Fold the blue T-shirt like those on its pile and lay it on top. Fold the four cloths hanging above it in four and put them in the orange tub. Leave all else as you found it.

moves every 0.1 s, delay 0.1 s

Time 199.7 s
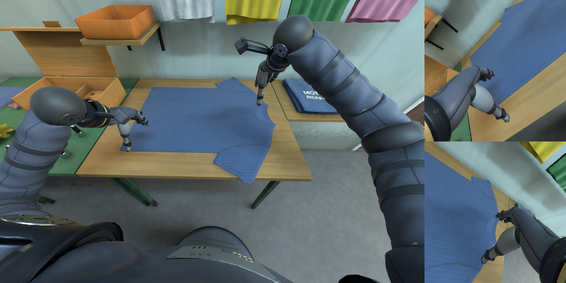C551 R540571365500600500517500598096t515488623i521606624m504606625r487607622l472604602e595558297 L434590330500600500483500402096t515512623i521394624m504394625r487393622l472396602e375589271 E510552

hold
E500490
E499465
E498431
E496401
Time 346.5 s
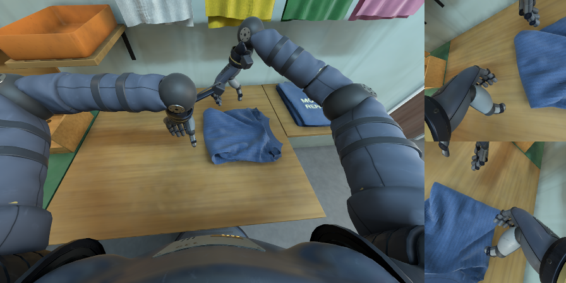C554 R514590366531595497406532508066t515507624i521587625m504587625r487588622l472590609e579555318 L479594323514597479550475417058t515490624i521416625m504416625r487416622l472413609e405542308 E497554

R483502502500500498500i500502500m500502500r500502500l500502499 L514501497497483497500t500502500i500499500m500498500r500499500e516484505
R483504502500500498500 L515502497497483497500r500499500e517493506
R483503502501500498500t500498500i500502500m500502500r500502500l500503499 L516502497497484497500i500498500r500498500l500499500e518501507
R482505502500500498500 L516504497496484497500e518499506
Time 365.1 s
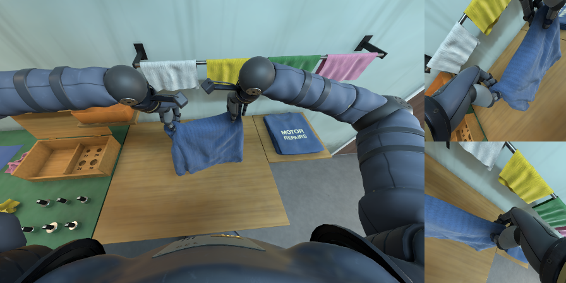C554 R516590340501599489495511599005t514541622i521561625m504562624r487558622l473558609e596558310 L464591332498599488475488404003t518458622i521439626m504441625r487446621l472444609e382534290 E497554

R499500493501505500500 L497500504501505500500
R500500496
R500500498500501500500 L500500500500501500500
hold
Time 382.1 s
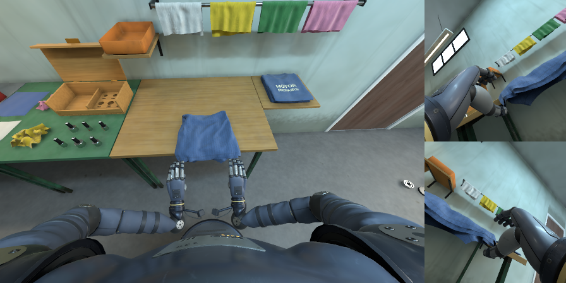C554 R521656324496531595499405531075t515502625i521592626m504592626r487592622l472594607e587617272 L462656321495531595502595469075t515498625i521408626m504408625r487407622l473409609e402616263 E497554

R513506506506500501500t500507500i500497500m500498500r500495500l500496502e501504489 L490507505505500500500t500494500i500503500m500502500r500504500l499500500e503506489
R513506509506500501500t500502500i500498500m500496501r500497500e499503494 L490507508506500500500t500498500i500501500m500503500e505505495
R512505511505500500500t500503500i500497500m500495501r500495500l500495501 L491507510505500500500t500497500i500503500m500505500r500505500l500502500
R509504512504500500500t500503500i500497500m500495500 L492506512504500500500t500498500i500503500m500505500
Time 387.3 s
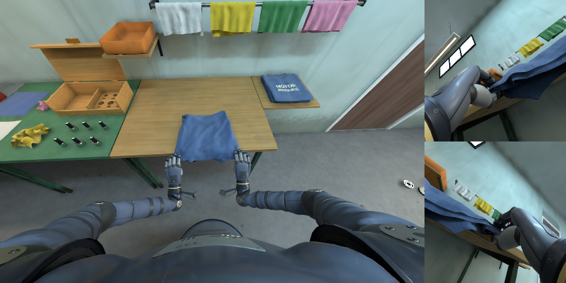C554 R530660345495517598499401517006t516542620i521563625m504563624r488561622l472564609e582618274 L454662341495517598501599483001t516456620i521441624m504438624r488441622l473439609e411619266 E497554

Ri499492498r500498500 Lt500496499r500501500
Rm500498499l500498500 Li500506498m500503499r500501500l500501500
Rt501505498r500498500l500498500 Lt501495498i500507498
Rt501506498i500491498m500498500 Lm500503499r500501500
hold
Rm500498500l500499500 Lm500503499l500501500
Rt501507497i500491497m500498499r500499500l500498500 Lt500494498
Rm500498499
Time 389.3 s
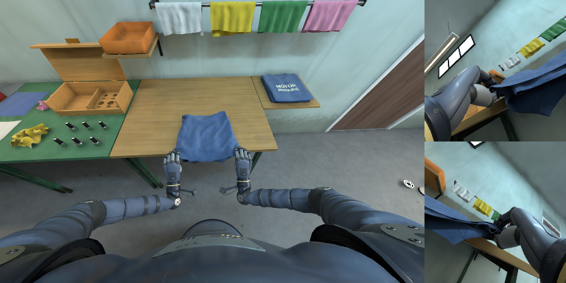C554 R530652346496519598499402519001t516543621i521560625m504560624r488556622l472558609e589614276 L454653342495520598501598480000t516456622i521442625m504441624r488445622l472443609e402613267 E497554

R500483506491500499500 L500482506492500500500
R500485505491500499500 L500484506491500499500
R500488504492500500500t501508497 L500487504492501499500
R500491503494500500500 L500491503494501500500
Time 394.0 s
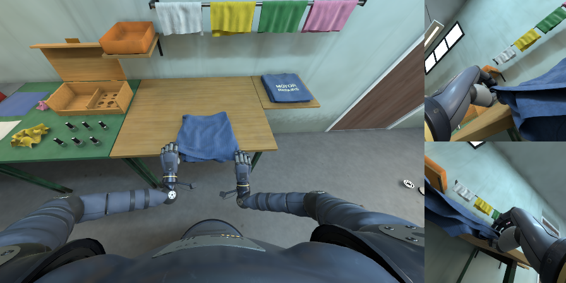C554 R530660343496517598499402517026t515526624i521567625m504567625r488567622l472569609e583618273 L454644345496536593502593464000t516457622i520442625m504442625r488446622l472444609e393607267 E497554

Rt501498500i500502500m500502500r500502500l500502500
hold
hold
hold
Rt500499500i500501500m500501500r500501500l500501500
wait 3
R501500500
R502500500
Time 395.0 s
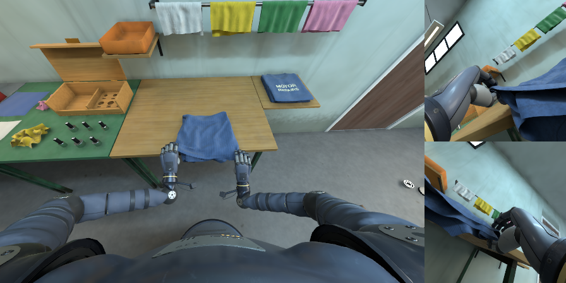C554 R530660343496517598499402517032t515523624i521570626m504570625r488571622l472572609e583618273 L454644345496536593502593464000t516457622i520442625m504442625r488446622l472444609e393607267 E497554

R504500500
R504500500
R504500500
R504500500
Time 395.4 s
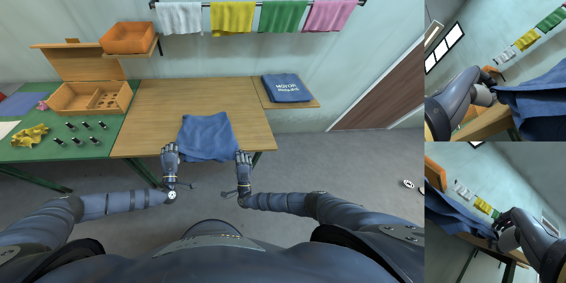C554 R532660343496517598499402517032t515523624i521570626m504570625r488571622l472572609e584618273 L454644345496536593502593464000t516457622i520442625m504442625r488446622l472444609e393607267 E497554

R503500500
R502500500
hold
hold
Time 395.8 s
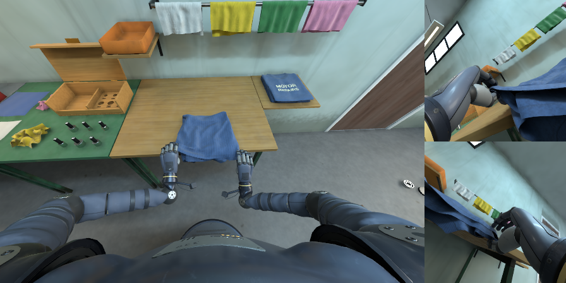C554 R533660343496517598499402517032t515523624i521570626m504570625r488571622l472572609e585618272 L454644345496536593502593464000t516457622i520442625m504442625r488446622l472444609e393607267 E497554

R500500500
hold
Rt500501500i500499500m500499500r500497500l500497500
Rt500507499i500496499m500498499r500494500l500494500
Rt501514497i500493498m500496499
Rt501517496i500491498m500495499r500496500
Rr500497500l501498500
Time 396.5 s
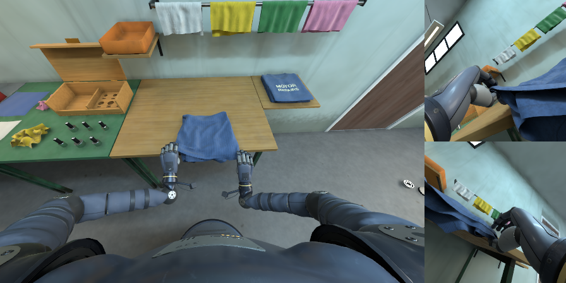C554 R533660343496517598499402517019t516533623i521565624m504568625r488565622l472567609e585618272 L454644345496536593502593464000t516457622i520442625m504442625r488446622l472444609e393607267 E497554

Rt501508498i500495499m500496499r500497500l501497500
Rt500505499i500496500m500496500r500497500l500497500
Ri500496499r500497500l500497500
Rt500503499i500496499m500497500r500497500l500497500
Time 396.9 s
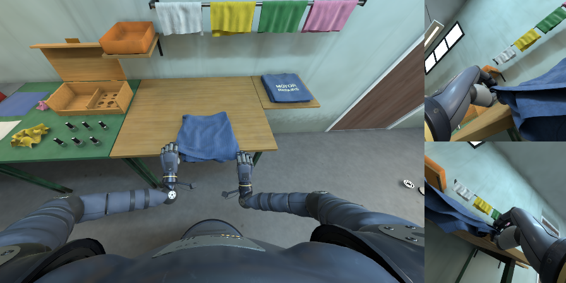C554 R533660343496517598499402517003t516542620i521560624m504562624r488562622l472564609e585618272 L454644345496536593502593464000t516457622i520442625m504442625r488446622l472444609e393607267 E497554

Rt500505499i500495499m500497499r500497500l500497500
Rl500497500
Ri499495499m500498500r500498500
Rt500506498i499494498m500498500r500498500l500498500
Ri500493498m500498500r500498500l500498500
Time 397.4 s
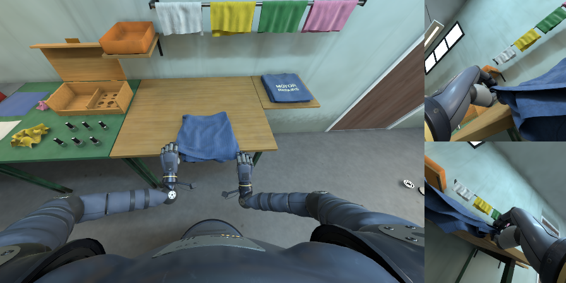C554 R533660343496517598499402517000t516543621i520559624m504559624r488557622l472559609e585618272 L454644345496536593502593464000t516457622i520442625m504442625r488446622l472444609e393607267 E497554

Rm500498500r500498500
Ri500493498
Rt500507497i499493498m500498499r500499500l500499500
Rm500498499r500499500
Ri499492498
hold
Rm501498500r500499500l500499500
Rt501508497
Rt501509497m500497499
Ri500492497r500499500
Rl500499500
R500497501
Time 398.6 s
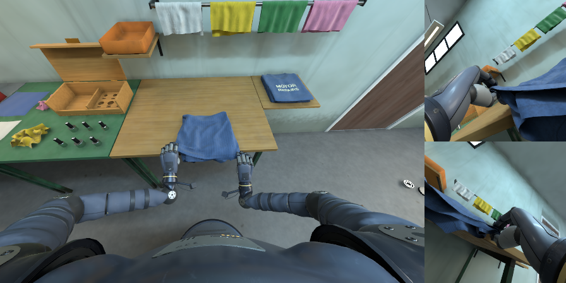C554 R533660343496517598499402517000t516543622i520558625m504557624r488554622l472556609e585618272 L454644345496536593502593464000t516457622i520442625m504442625r488446622l472444609e393607267 E497554

R500493502e503496505
R499489503
R498486504
R498483505
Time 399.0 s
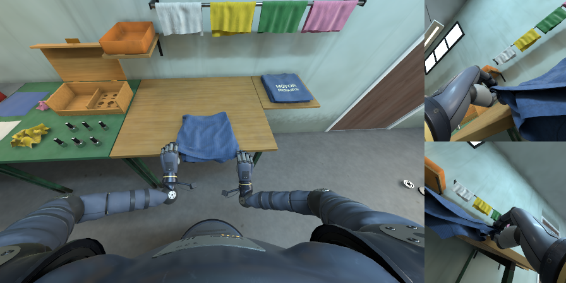C554 R532656344496517598499402517000t516543622i521558625m504556624r488553622l472555609e587616274 L454644345496536593502593464000t516457622i520442625m504442625r488446622l472444609e393607267 E497554

R499483506498500500500
R499484506495500500500
R498483506493500500500
R498484506491500500500
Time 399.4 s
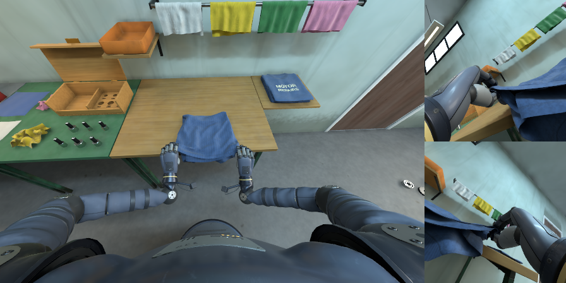C554 R531649347496524597499403524000t516543622i521558625m504556624r488553622l472555609e593612276 L454644345496536593502593464000t516457622i520442625m504442625r488446622l472444609e393607267 E497554

R498486506491500499500
R499489505492499499500
R499492503494499500500
R499496501
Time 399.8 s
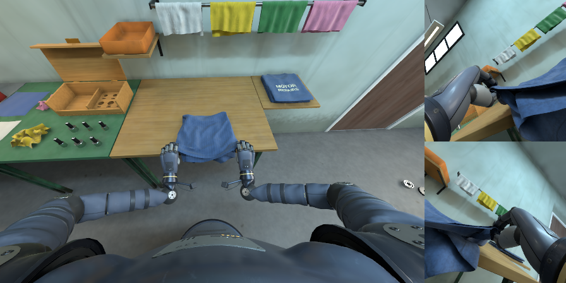C554 R531644349495535593498406535000t516543622i521558625m504556624r488553622l472555609e599607276 L454644345496536593502593464000t516457622i520442625m504442625r488446622l472444609e393607267 E497554

R499498500499500500500
R500500500
hold
hold
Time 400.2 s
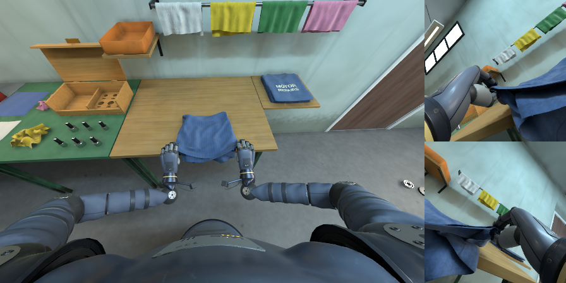C554 R531644349496536593498407536000t516543622i521558625m504556624r488553622l472555609e599607276 L454644345496536593502593464000t516457622i520442625m504442625r488446622l472444609e393607267 E497554

hold
R500493502498500500500 L500493502498500500500
R501486504496500500500e509490505 L499486504496500500500
R502477507494500500500e513485507 L499477507493500500500
R501472510492500499500e515482506 L498472509491500500500
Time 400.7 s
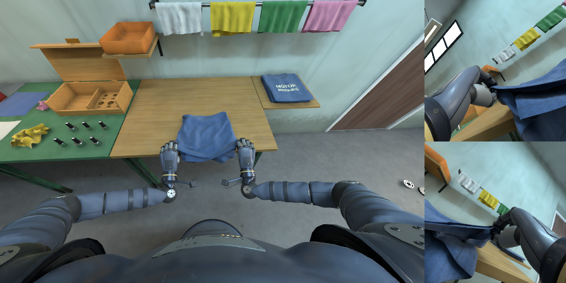C554 R531641350495539592498408539000t516543622i521558625m504556624r488553622l472555609e601605277 L454641346496539592502592461000t516457622i520442625m504442625r488446622l472444609e391605268 E497554

R501470512490500499500e514481506 L499469512491500499500
R501470513490500500500 L499470513491500499500
R500470514490500500500 L499471514490500499500
R500471515490500499500 L499471515490500500500e490480511
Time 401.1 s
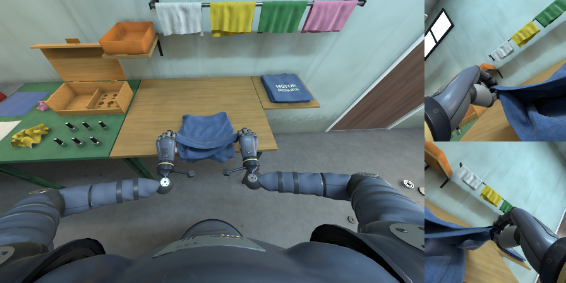C554 R531630354496551586498414551000t516543622i521558625m504556624r488553622l472555609e607598280 L454630351496551586503586449000t516457622i520442625m504442625r488446622l472444609e385598270 E497554

R500472517490500499500 L499471516490500500500
R499473518490500500500 L499472518490500499500
R499474519490500500500e502480515 L499474520490500499500
R499475520490500499500 L499475520490500500500
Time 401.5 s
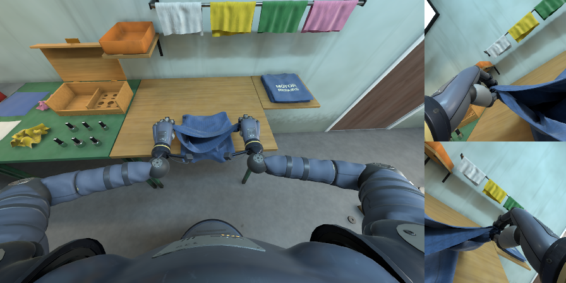C554 R531618361496564577497423564000t516543622i521558625m504556624r488553622l472555609e609590284 L453618358496564577503577436000t516457622i520442625m504442625r488446622l472444609e382590274 E497554

R499478520491500499500 L499478519491500500500
R499482517492500500500 L499482517492500499500
R500486513494500500500 L499487513494500499500
R500490509496500500500 L500491509496500500500
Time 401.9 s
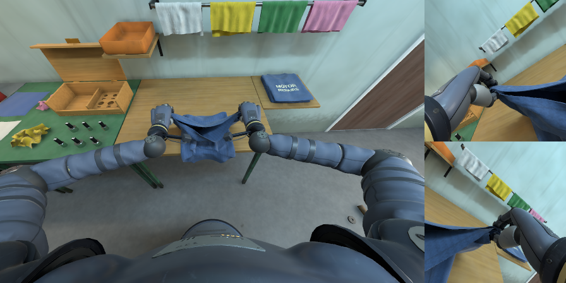C554 R531609369497574568497432574000t516543622i521558625m504556624r488553622l472555609e609583290 L453609366497574567504568426000t516457622i520442625m504442624r488446622l472444609e382584280 E497554

R500495505498500500500 L500495505
R500498501499500500500 L500498502499500500500
hold
hold
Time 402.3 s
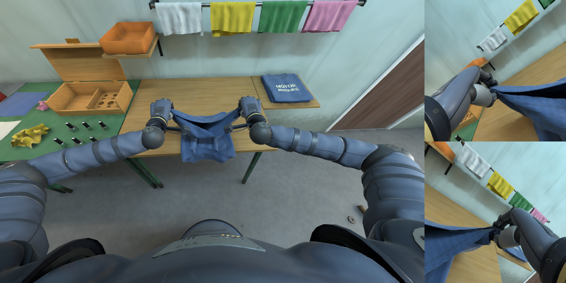C554 R531606372497577564496436576000t516543622i521558625m504556624r488553622l472555609e609581292 L453607368497577564504564423000t516457622i520442625m504442624r488446622l472444609e382582282 E497554

R500500500
B503500500
B510500500
B521500500
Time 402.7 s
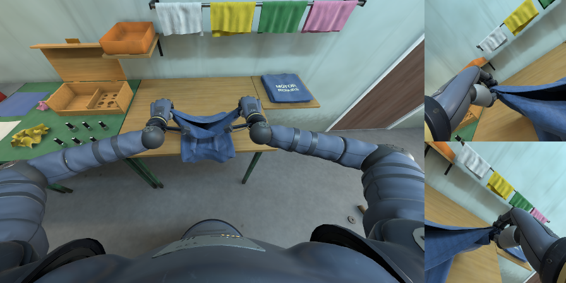C554 R531606372497576565497435576000t516543622i521558625m504556624r488553622l472555609e609581293 L453606368497576564504564424000t516457622i520442625m504442624r488446622l472444609e382582283 E497555

B533500500
B543500500
B551500500
B558500500
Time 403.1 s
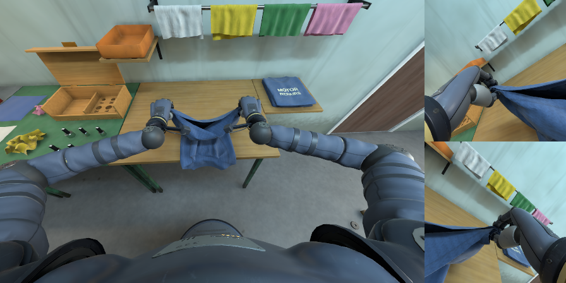C554 R531606372497576565497435576000t516543622i521558625m504556624r488553622l472555609e609581293 L453606368497576564504565424000t516457622i520442625m504442624r488446622l472444609e382582282 E497555

B563500500
B565500499
B566500499
B565500499
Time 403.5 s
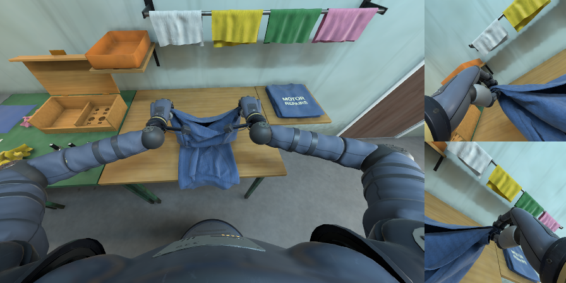C554 R531606372497576564497435576000t516543622i521558625m504556624r488553622l472555609e609581292 L453607368497577564504564424000t516457622i520442625m504442624r488446622l472444609e382582282 E497555

B562500500
B557500500
B550500500
B542500500
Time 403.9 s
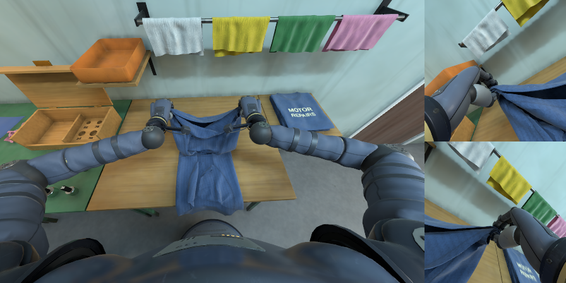C554 R531607372497577564497436576000t516543622i521558625m504556624r488553622l472555609e609581291 L453607368497577564504564423000t516457622i520442625m504442624r488446622l472444609e382582281 E497554

B532500500
L500498497 B521500500
B509500500
hold
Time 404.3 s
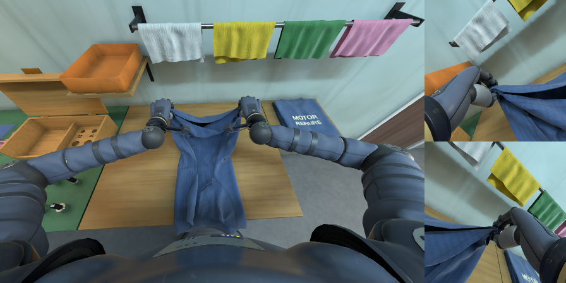C554 R531607371497577564497436577000t516543622i521558625m504556624r488553622l472555609e609581291 L453607368497577564504564423000t516457622i520442625m504442624r488446622l472444609e382582281 E497554

hold
hold
hold
hold
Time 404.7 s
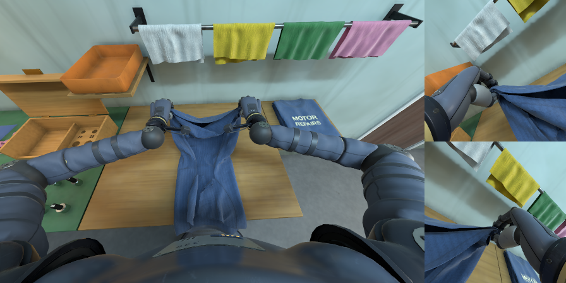C554 R531606372497576565497435576000t516543622i521558625m504556624r488553622l472555609e609581292 L453606368497576564504564424000t516457622i520442625m504442624r488446622l472444609e382582282 E497555

hold
hold
hold
R500504504498500500500 L500504504498500500500
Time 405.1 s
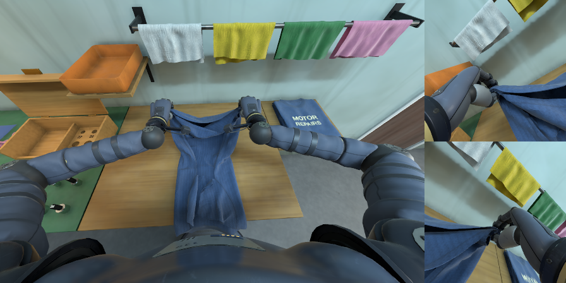C554 R531606372497576564497435576000t516543622i521558625m504556624r488553622l472555609e609581292 L453606368497577564504564424000t516457622i520442625m504442624r488446622l472444609e382582282 E497554

R499509510495500500500 L499508510495500500500
R498513516492500500500 L499513516492500499500
R498517520489500499500 L498518519489500499500
R498519521488500499500 L498520520488500500500
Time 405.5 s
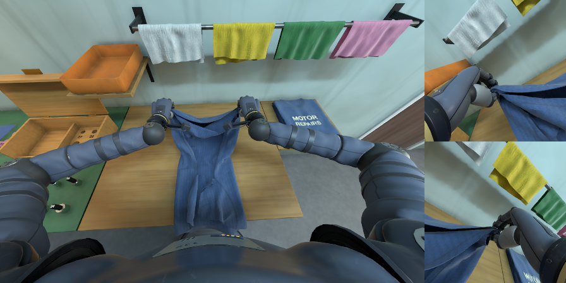C554 R530611376497582557496443582000t516543622i521558625m504556624r488553622l472555609e606580295 L452611373497582557504557418000t516457622i520442625m504442624r488446622l472444609e385581285 E497554

R498520520488500499500 L498520520488500500500
R499520519488500499500 L498521519488500499500
R499521517488499500500e488494513 L499521518488500499500e511495514
R499522516488500500500 L499522516488500499500e512494514
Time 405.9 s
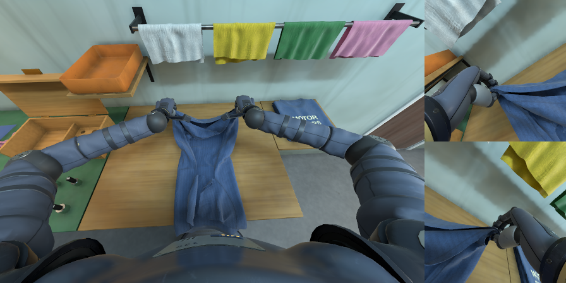C554 R530621384498591541496459591000t516542622i521558625m504556624r488553622l472555609e600579301 L452621381498591541505541409000t516457622i520442625m504442624r488446622l472444609e389580290 E497554

R500523516487500499500 L499522516488500499500
R499523515487500499500 L499523515487500500500
R499523514488500499500 L499523514487500500500
R499523514488500499500 L499524513488500499500
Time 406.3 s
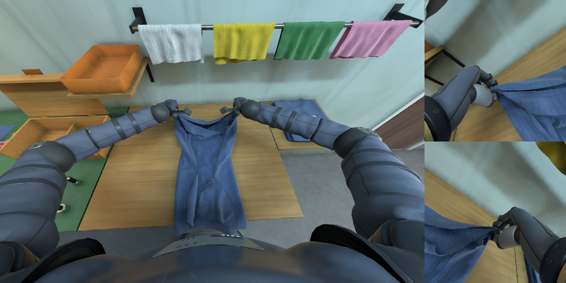C554 R529630390499597525495475597000t516542622i521557625m504556624r488553622l472555609e595578305 L451630386498597525505525403000t516457622i520442625m504442624r488446622l472444609e394579295 E497554

R499524513488500500500 L499524513488500499500
R499524512488500500500 L499524512488500499500
R500524511488500499500 L500524511488500500500
R500522510489500499500 L500523509489500500500
